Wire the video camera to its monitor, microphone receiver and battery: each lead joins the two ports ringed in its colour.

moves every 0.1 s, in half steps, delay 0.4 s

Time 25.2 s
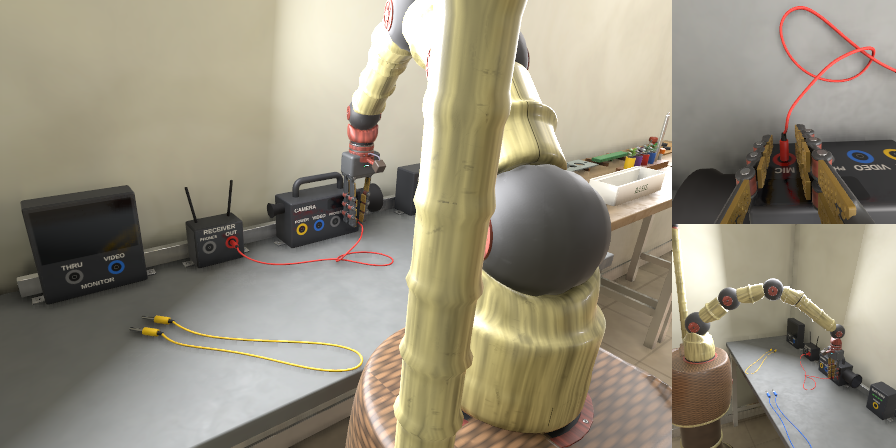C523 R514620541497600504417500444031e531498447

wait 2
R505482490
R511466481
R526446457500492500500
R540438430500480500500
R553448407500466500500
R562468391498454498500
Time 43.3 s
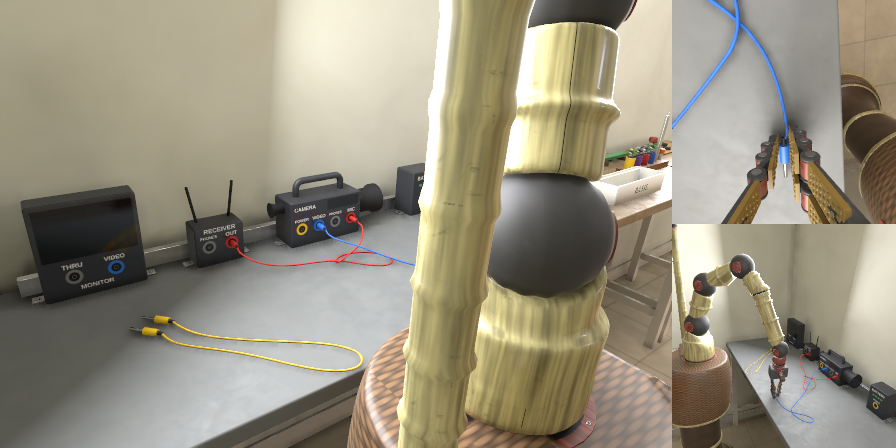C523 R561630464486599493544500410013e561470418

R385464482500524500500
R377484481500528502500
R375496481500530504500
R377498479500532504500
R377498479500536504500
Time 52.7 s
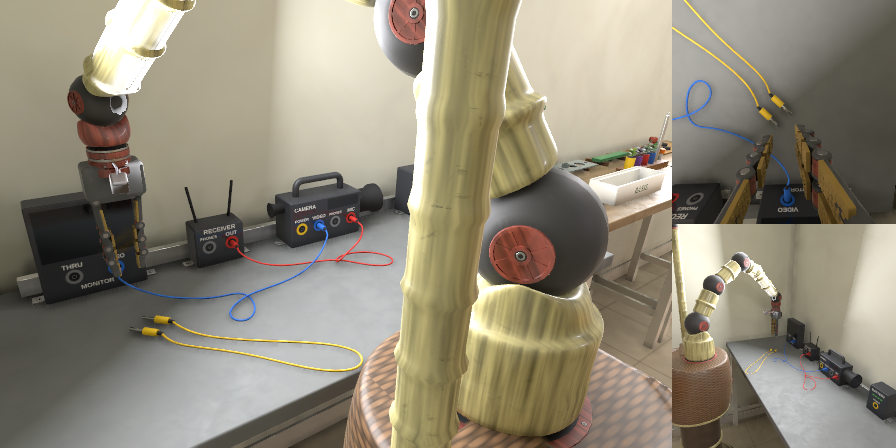C523 R406599433499600501417500444031e482469389

B500494500
B499482500
B499470500
B498459500
B498450500
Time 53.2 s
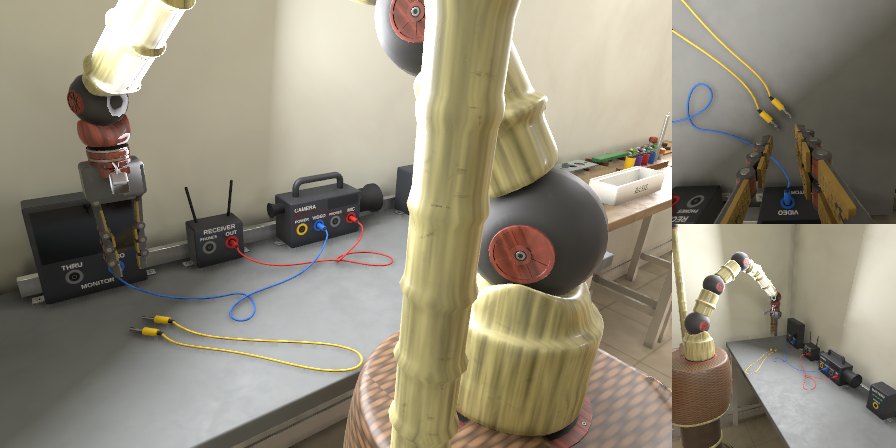C523 R407599432500600500417500444031e482468389

B498443500
R500498498 B498438500
B497435500
B497436499
B498439499
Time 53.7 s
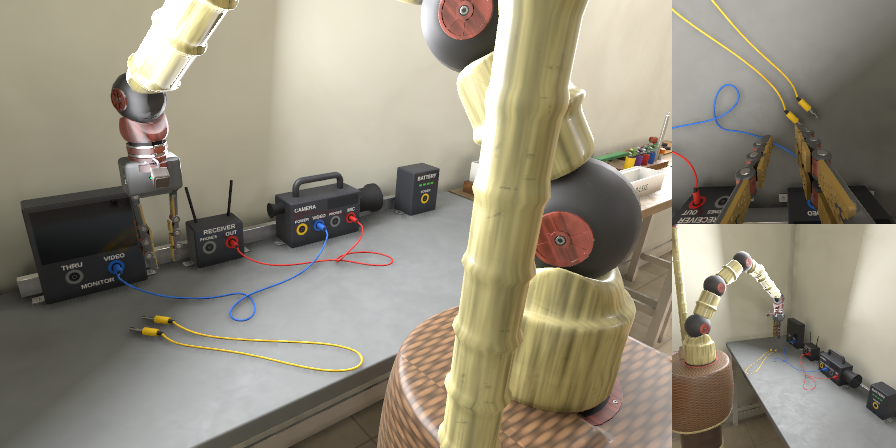C523 R422599441500600500417500444031e497468398

B498445500
B498452500
B498462500
B499473500
B500486500
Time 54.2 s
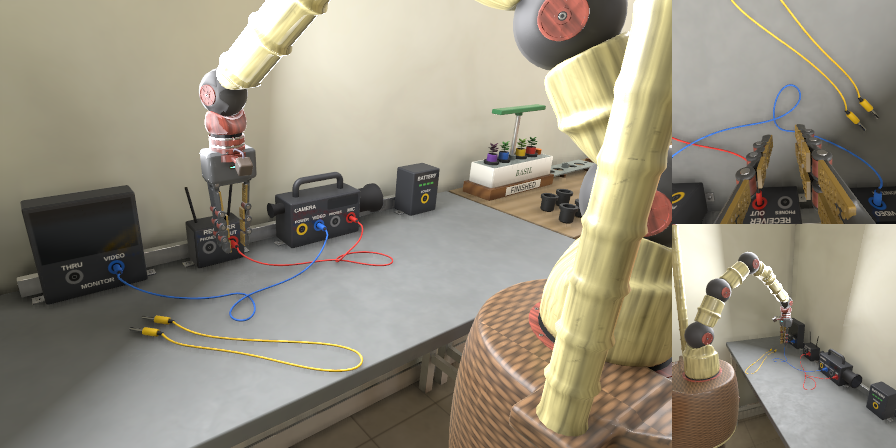C523 R451599459500600500417500444031e526468416

hold
hold
hold
hold
hold
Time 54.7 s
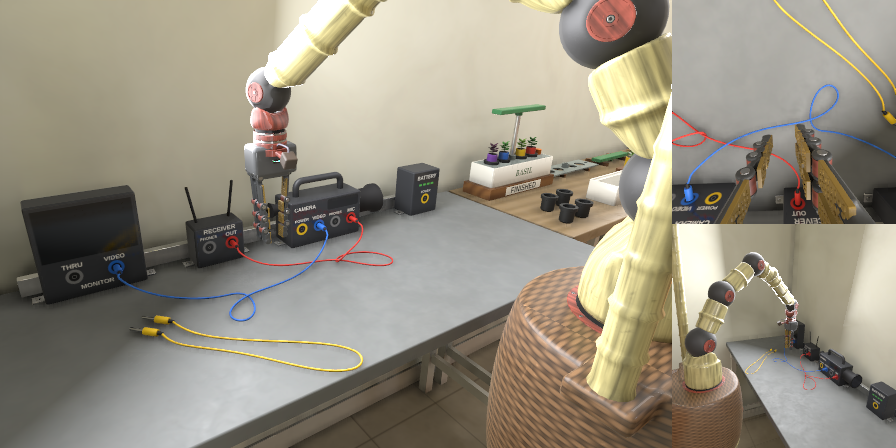C523 R467599469500600500417500444031e541468425

hold
hold
hold
R493498490
R479498479
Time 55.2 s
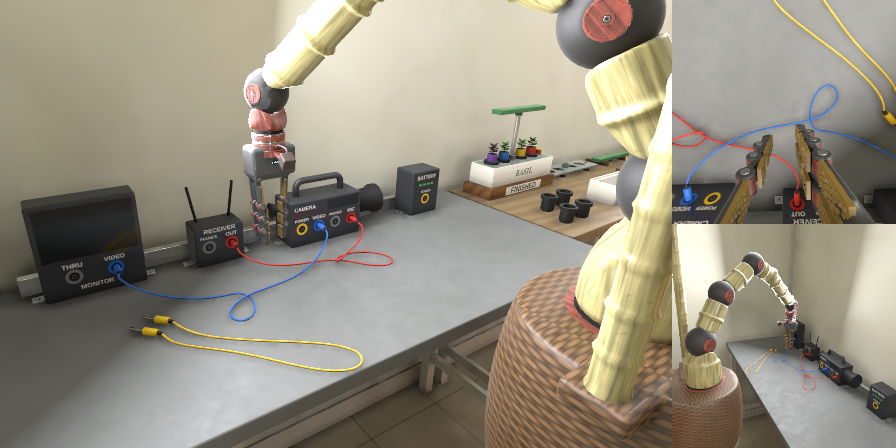C523 R466599468500600500417500444031e541468425

R458502460500494500500
R439506445500486500500
R424508432502474502500
R418510427502464504500
R416510425502456504500
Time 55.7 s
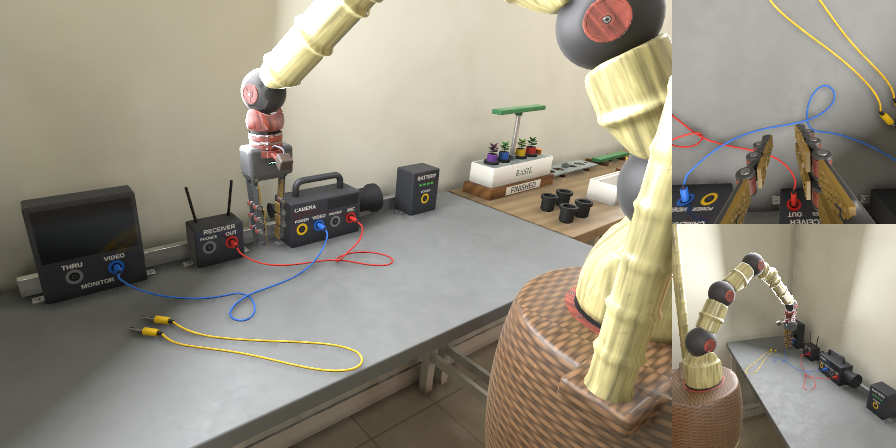C523 R464600466500600500417500444031e539469424

R416510427502450504500
R416510427502450504500
R418512427500452504500
R422522430500456504500
R429534436500462504500
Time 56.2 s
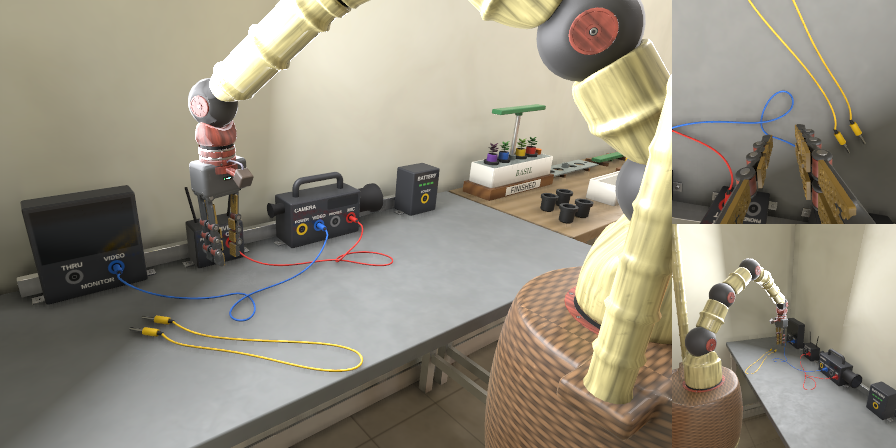C523 R443603449499600501435500424031e528477416

R452548455500474504500
R475552477500484504500
R492540492
R500524498
R504508500
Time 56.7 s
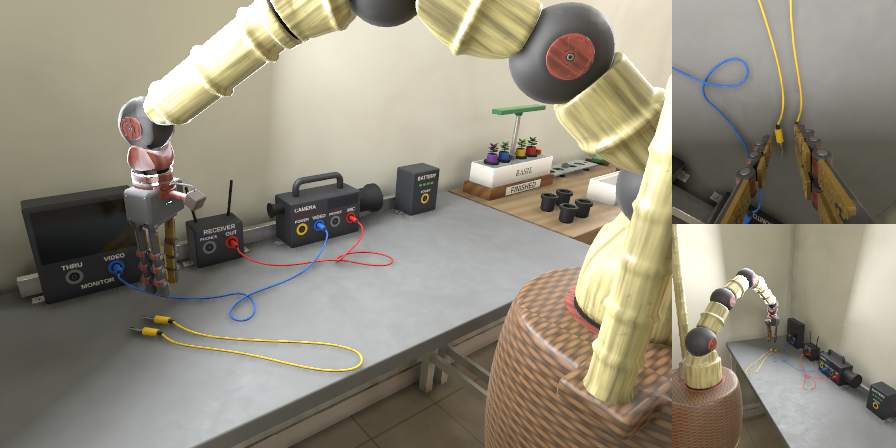C523 R420609430497600501472500404031e514490408

R504500500
hold
hold
R506514498
R508530496
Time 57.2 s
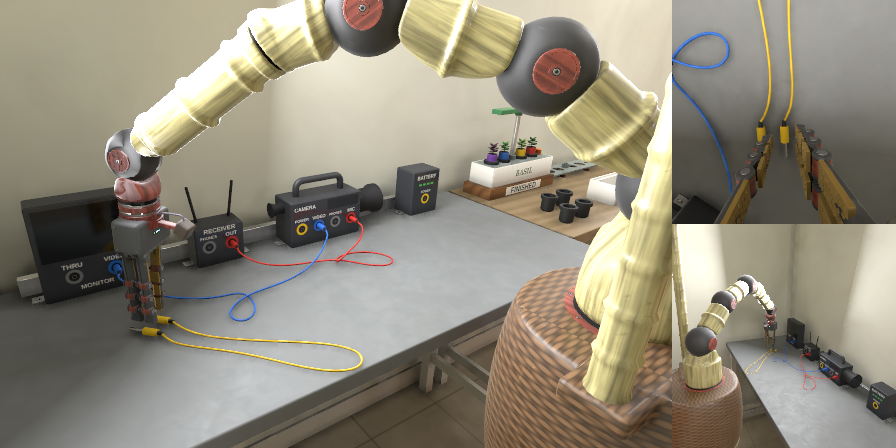C523 R416619426495600501479500402031e510497407

R508542496
R504540496
R504532498
R504516498
R504504500
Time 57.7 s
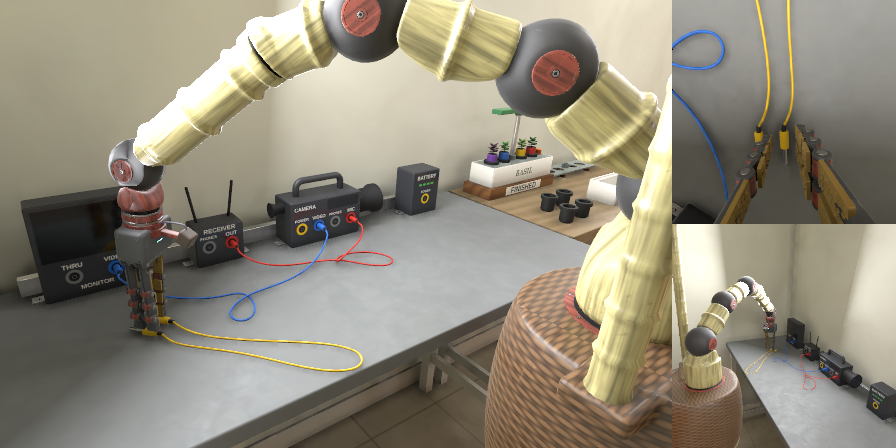C523 R417624426495600501479500402031e510499407

hold
hold
R504500498500500500469
hold
hold
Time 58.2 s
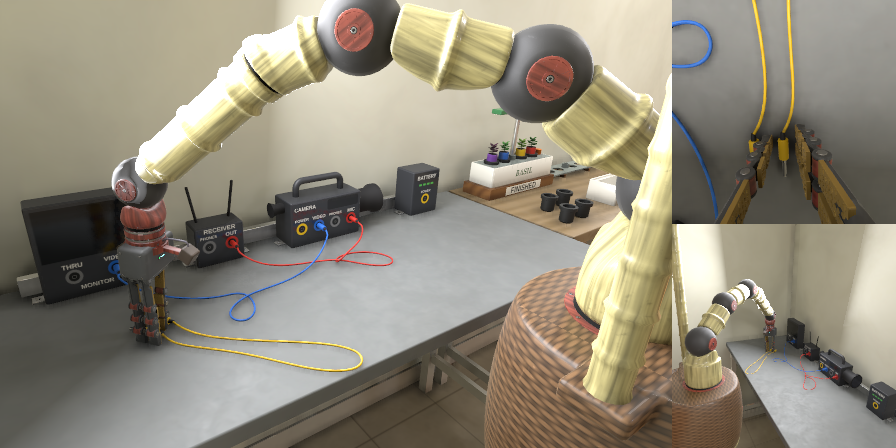C523 R417631426495600501479500402031e508503407

hold
hold
hold
hold
hold
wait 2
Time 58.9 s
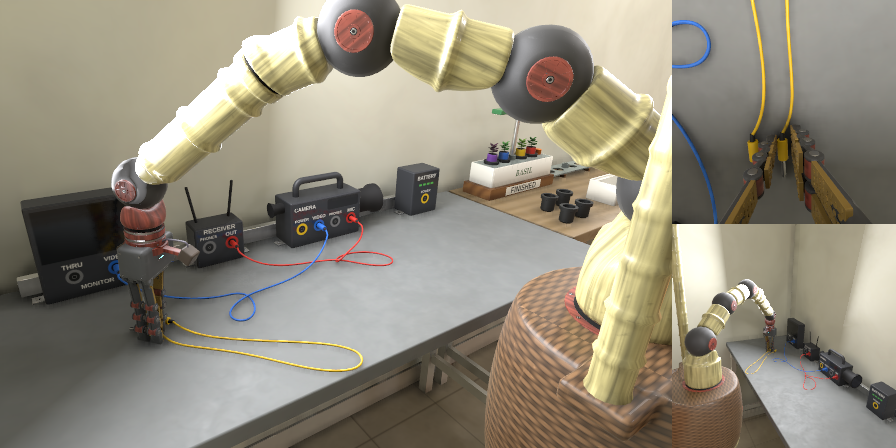C523 R417631425495600501479499402015e508504407

R506490502
R508474504
R515450513500502500500
R531424526500504500500
R554422545500510500500
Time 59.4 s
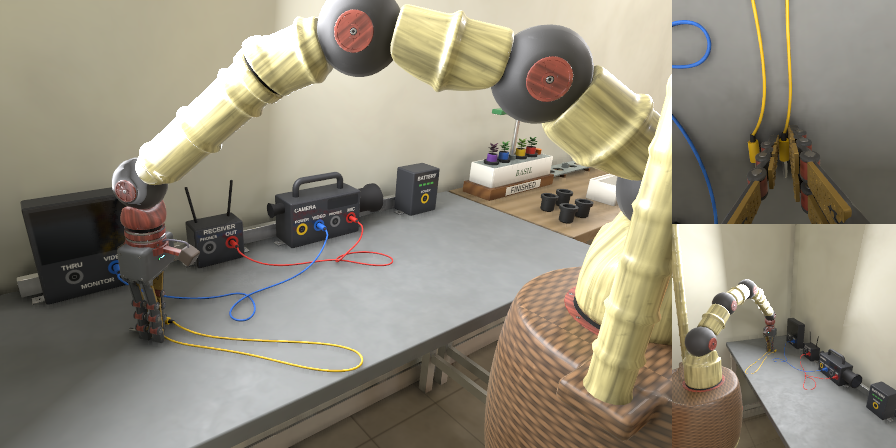C523 R417631426495600501479499402012e508503407

R575438564500516500500
R588464577500522498500
R593484585500526498500
R595498585500530498500
R596500583500532498500
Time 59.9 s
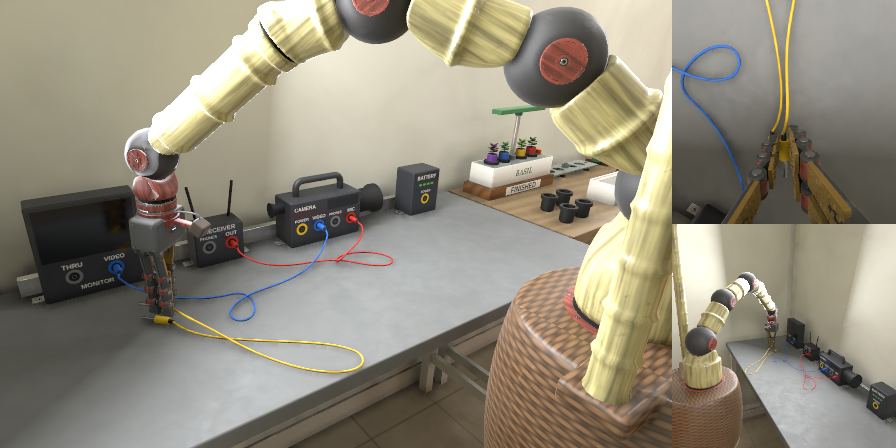C523 R423618432494600501475500403012e515491409

R596498583502532498500
R596496583502532500500
R596498583502532500500
R593498585500532500500
R595500585500530498500
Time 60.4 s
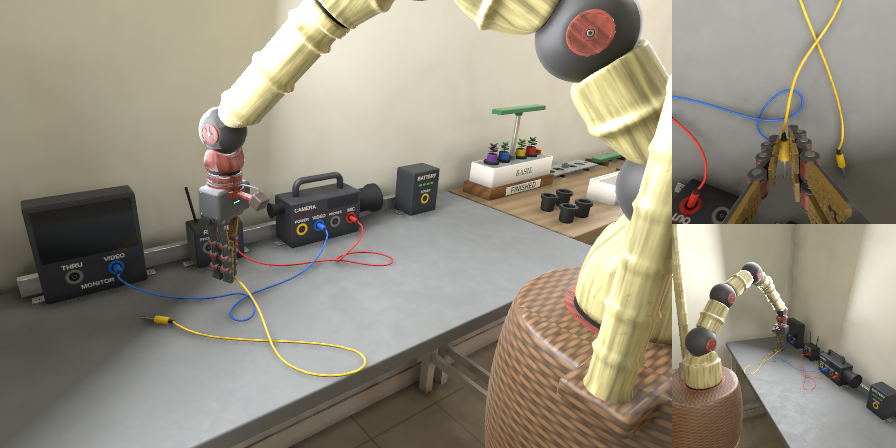C523 R448614454495600502452499412012e528479420

R595498585502528498500
R591500585502524498500
R585502587502522498500
R563510584502516498500
R534518574500508500500
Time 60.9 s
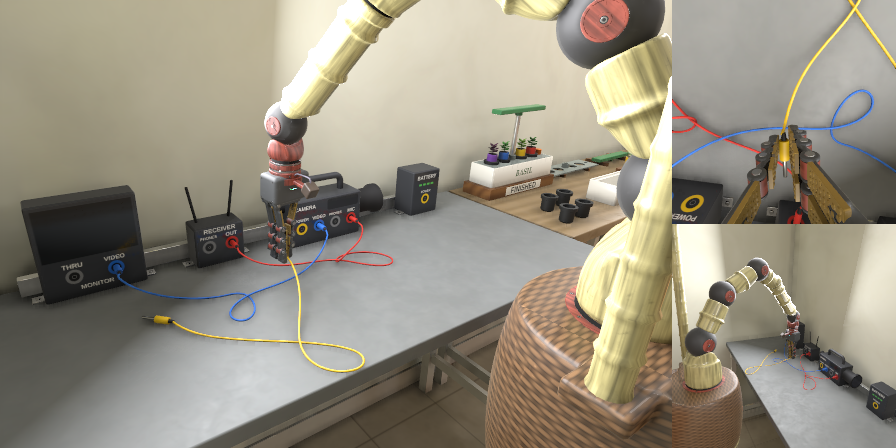C523 R473615478495600503428499430012e541474431

R509518557500504500500
R496514536
R493508516
R498500504
hold
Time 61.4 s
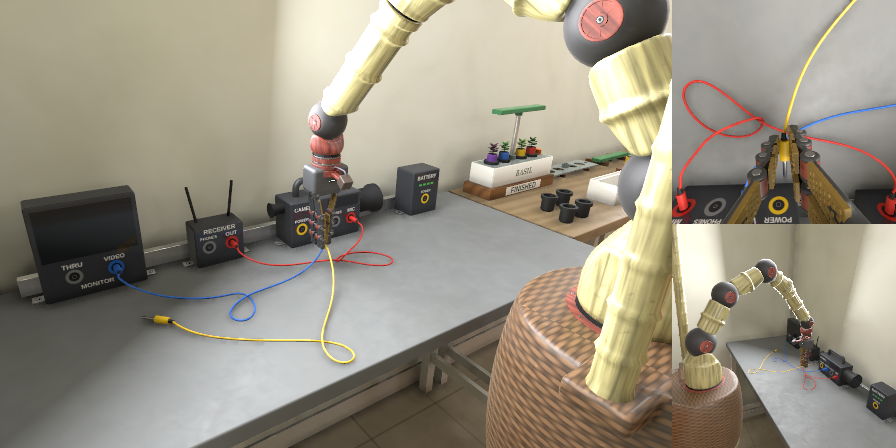C523 R492617500496600504417499444012e549476443

hold
hold
hold
hold
hold
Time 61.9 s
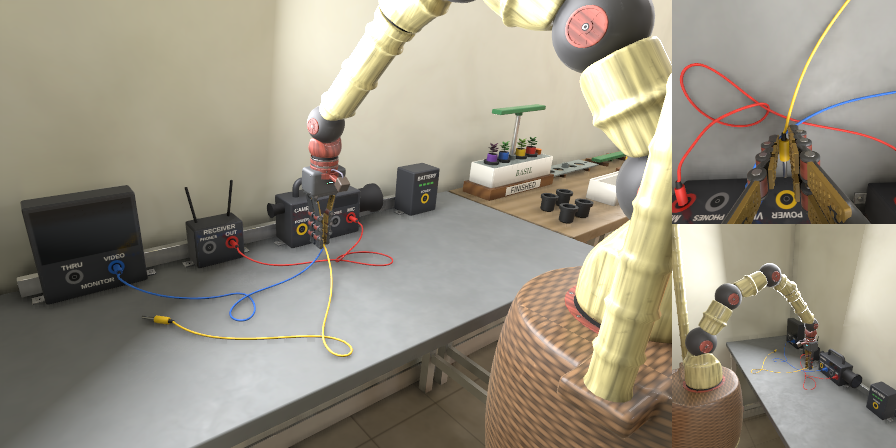C523 R491620505497600504417500444012e548479447

R502496500
hold
R502498500
hold
R502496500
R493496512502500500500
R487498523
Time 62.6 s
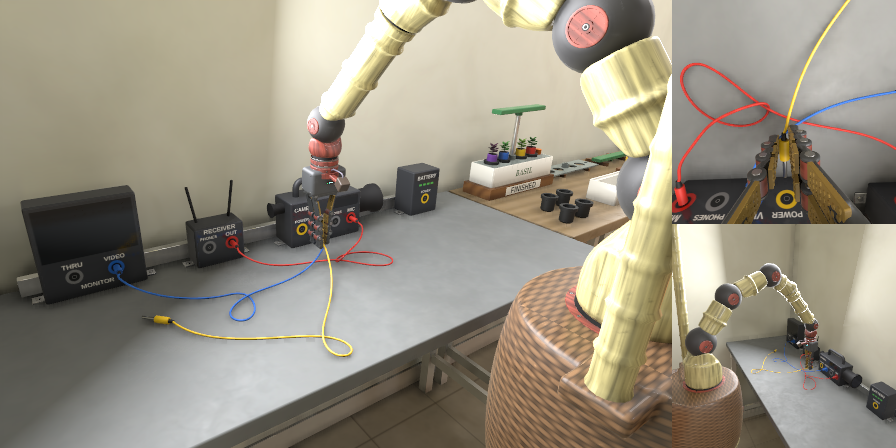C523 R490620505497600504417500444012e548479447

R482500529
R482498529
R489496521
R491494516
R493494512
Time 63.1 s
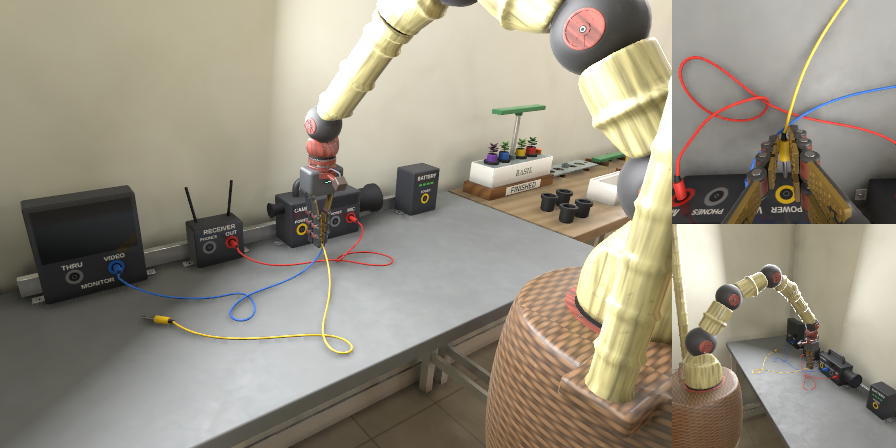C523 R489620508497600505417500444012e546481448

R495496510
hold
R500498506
hold
hold
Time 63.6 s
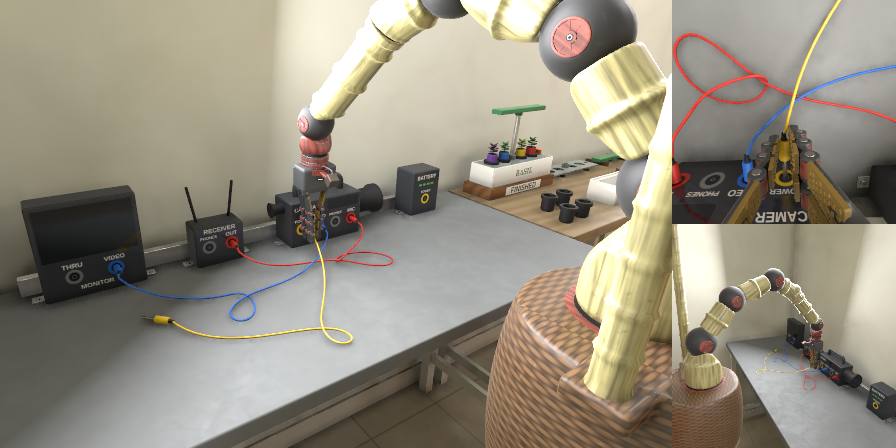C523 R485621513497600505417500444012e545485451

R498496506
R493496514
R489494517
R489494521502500502500
R489494523504500502500
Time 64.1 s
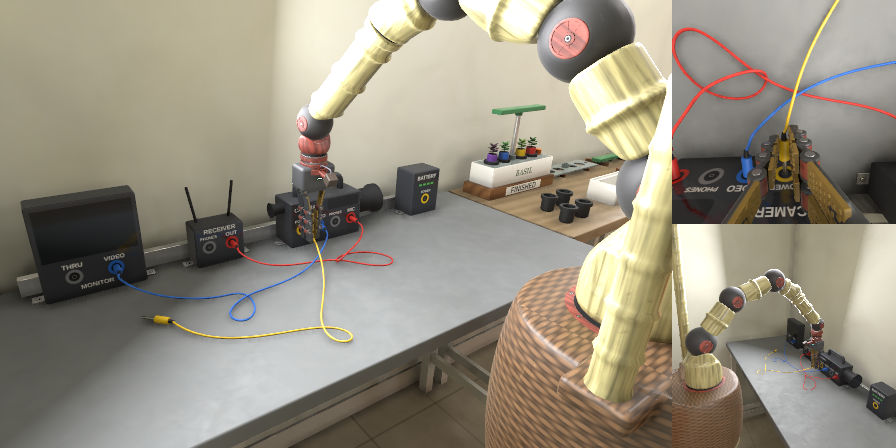C523 R484621515497600505417500444012e544485451

R485492525
R484492527
R485490525
R489490519506502504500
hold
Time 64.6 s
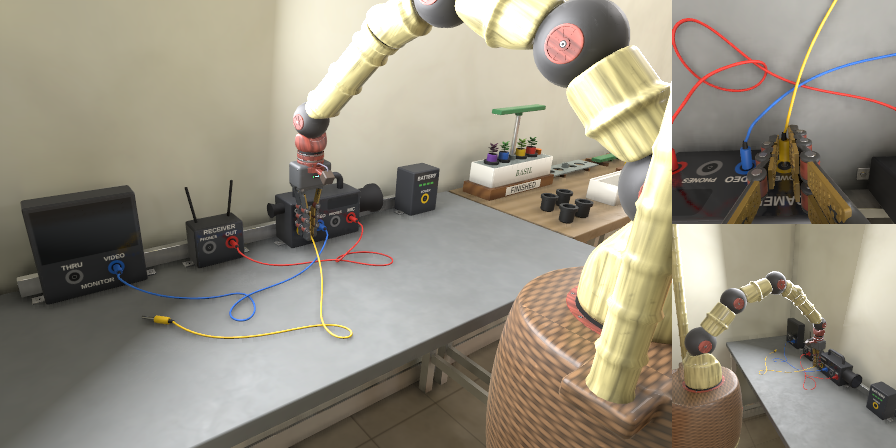C523 R482620518497600504417500444013e543489453

hold
R498494508504500504500
R504496498502500502518
R504498494
hold
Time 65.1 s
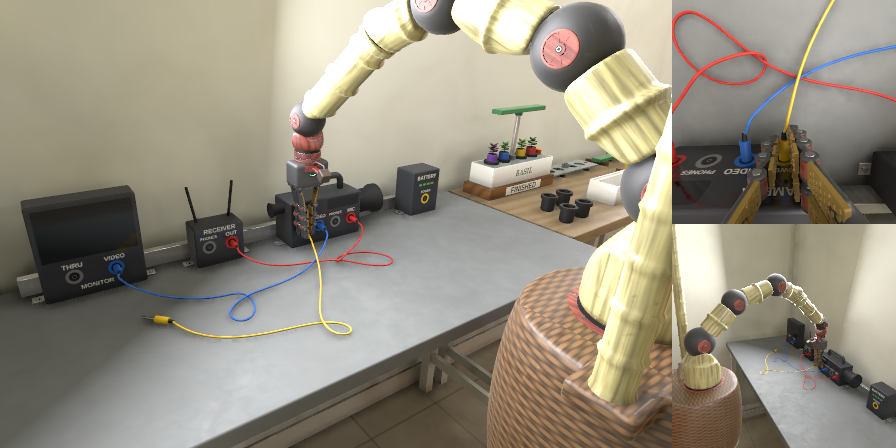C523 R481620519498600504417501444012e542491455

hold
hold
hold
R504494498
hold
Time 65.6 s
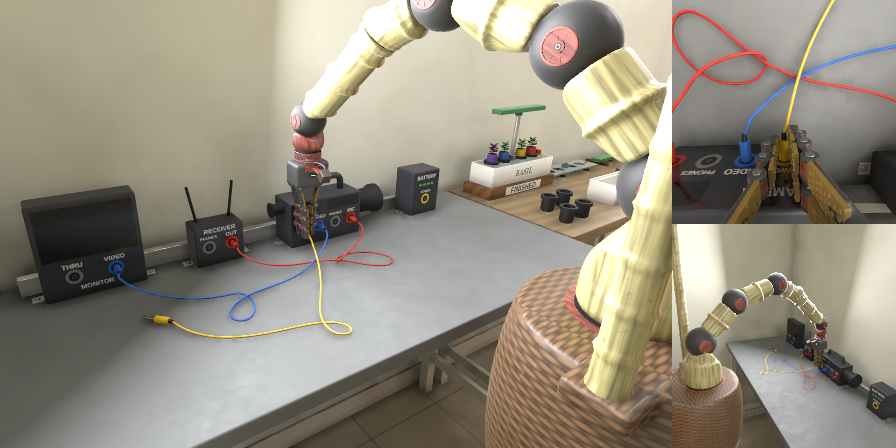C523 R481620519497600504417500444013e542489454

hold
hold
R506484492
R511468483
R506444460502496502500
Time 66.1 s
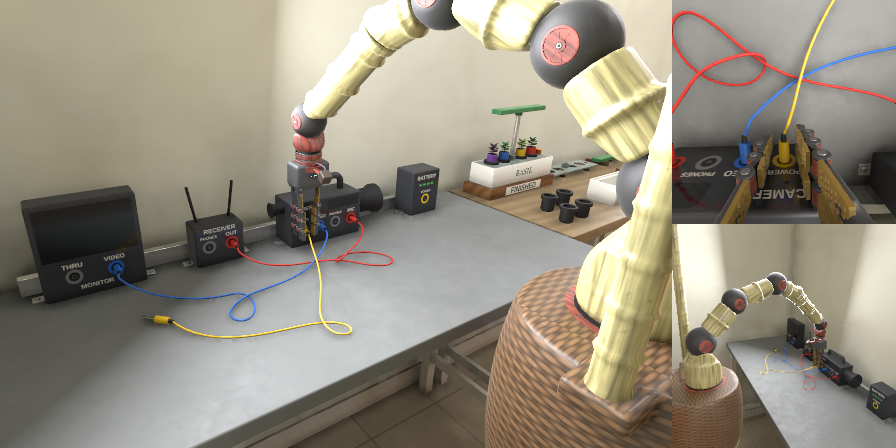C523 R481620519497600505417500444031e543489454

R493434438500492500500
R467446418500486500500
R443470407498480500500
R427488404498476498500
R423494408498474498500
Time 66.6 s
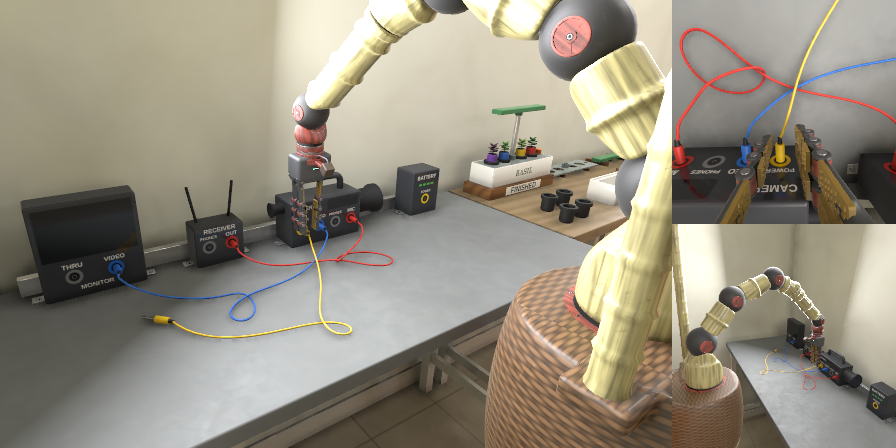C523 R482613513496600505418500442030e545483450

R423498406498472500500
R423496406500470502500
R423494406500470502500
R423496406498468502500
R421496407498468502500
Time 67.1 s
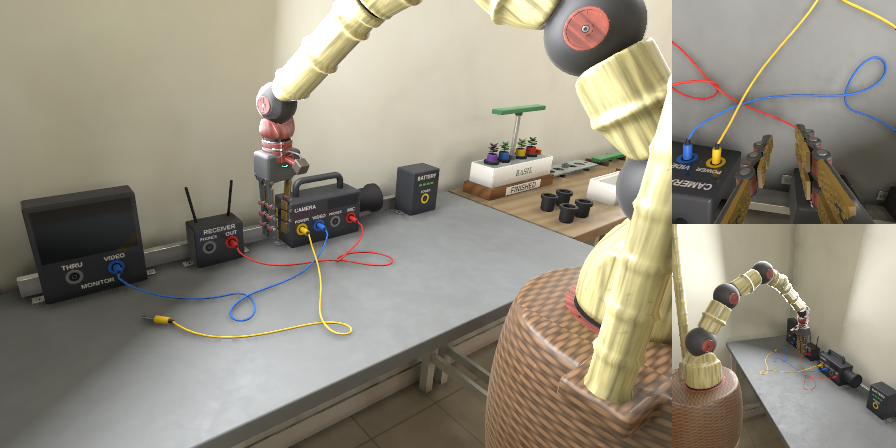C523 R464607488497600504432501427030e539478436

R421496407498470502500
R423496408500472500500
R423500408500474500500
R425508410498476502500
R432518418498480502500
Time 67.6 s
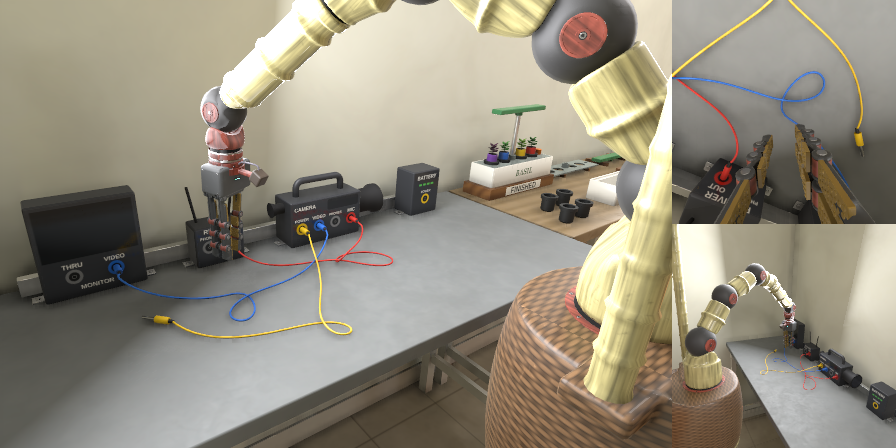C523 R441607463495600503456501410031e528481424

R453538441500486502500
R472548464500492502500
R491542485498496502500
R500526498
R506510500
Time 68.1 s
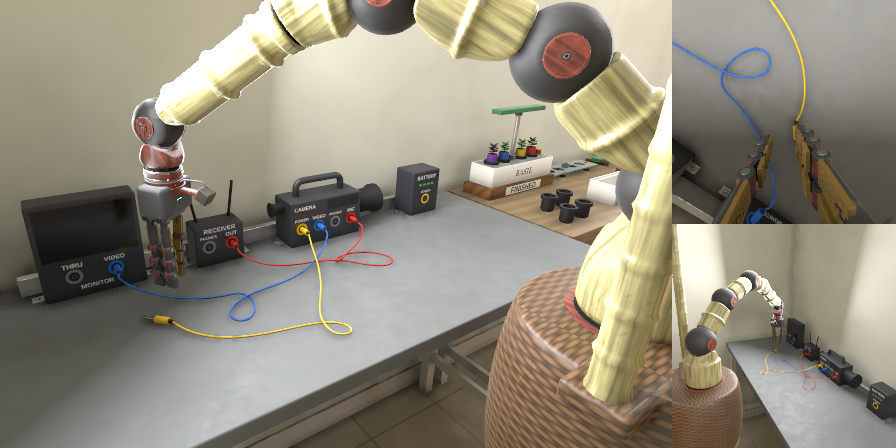C523 R421611439496600502477501403031e516491413

hold
hold
hold
R504514498
R506530498
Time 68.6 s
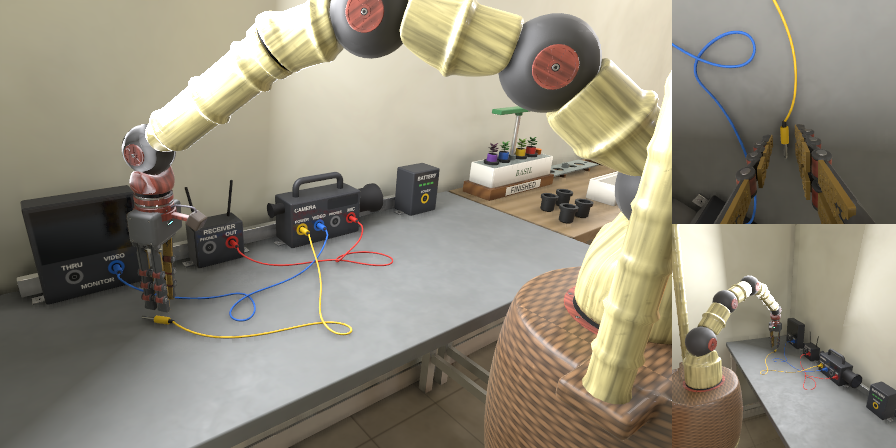C523 R418620436495600501480500402031e512498411

R506542496
R504540496
R506530498
R504516500
R504504500
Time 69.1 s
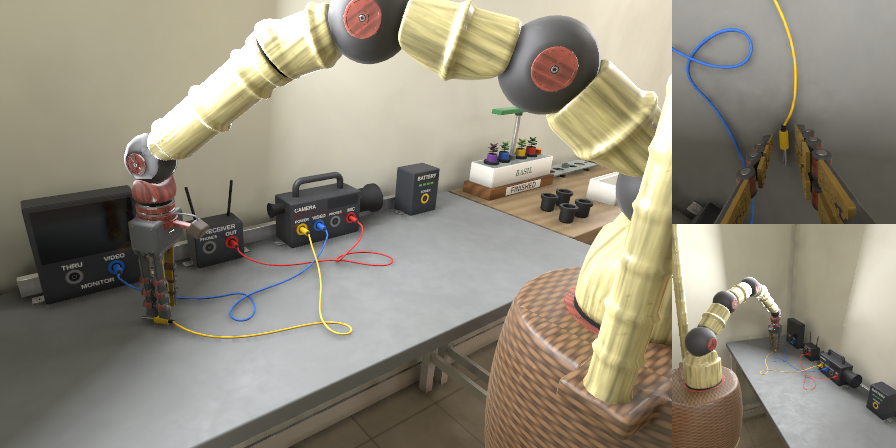C523 R419624435495600501479500402030e511500412

hold
hold
R504498498500500500470
hold
hold
